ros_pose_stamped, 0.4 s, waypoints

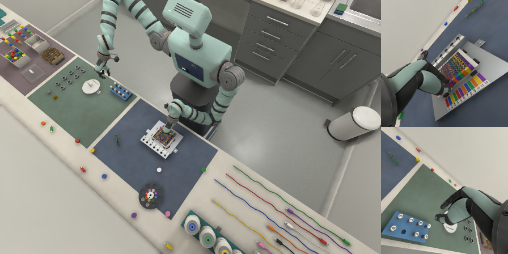R 398 -404 202, 0 0 -100, 96 -29 0, 8, tips 12 24 105, 13 53 105, 5 36 63. L 425 68 38, 2 0 -100, -100 -8 -2, 0, tips 12 -30 105, 14 -44 106, 6 -37 56. Base. Camera 629 411 1012, -30 -24 -92, -59 81 -2
right_pose: {position: {x: 0.3978, y: -0.4038, z: 0.2019}, orientation: {x: -0.803, y: -0.596, z: 0.000, w: 0.000}}
right_gripper: {position: 0.0078}
right_thumb: {thumb_x: 0.0122, thumb_y: 0.0245, thumb_z: 0.1049}
right_index: {index_x: 0.0132, index_y: 0.0534, index_z: 0.1050}
right_middle: {middle_x: 0.0048, middle_y: 0.0364, middle_z: 0.0626}
left_pose: {position: {x: 0.4250, y: 0.0685, z: 0.0382}, orientation: {x: -0.735, y: 0.678, z: -0.005, w: 0.006}}
left_gripper: {position: 0.0000}
left_thumb: {thumb_x: 0.0125, thumb_y: -0.0298, thumb_z: 0.1052}
left_index: {index_x: 0.0138, index_y: -0.0444, index_z: 0.1058}
left_middle: {middle_x: 0.0055, middle_y: -0.0370, middle_z: 0.0558}
base: {forward: 0.0000, left: 0.0000, turn_left: 0.000}

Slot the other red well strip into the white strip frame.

right_pose: {position: {x: 0.3979, y: -0.4040, z: 0.2018}, orientation: {x: -0.803, y: -0.596, z: 0.001, w: 0.000}}
right_gripper: {position: 0.0080}
right_thumb: {thumb_x: 0.0122, thumb_y: 0.0252, thumb_z: 0.1050}
right_index: {index_x: 0.0131, index_y: 0.0531, index_z: 0.1050}
right_middle: {middle_x: 0.0052, middle_y: 0.0364, middle_z: 0.0619}
left_pose: {position: {x: 0.4250, y: 0.0684, z: 0.0382}, orientation: {x: -0.735, y: 0.678, z: -0.005, w: 0.006}}
left_gripper: {position: 0.0109}
left_thumb: {thumb_x: 0.0129, thumb_y: -0.0243, thumb_z: 0.1040}
left_index: {index_x: 0.0127, index_y: -0.0559, index_z: 0.1044}
left_middle: {middle_x: 0.0055, middle_y: -0.0370, middle_z: 0.0610}
base: {forward: -0.0001, left: 0.0001, turn_left: 0.000}
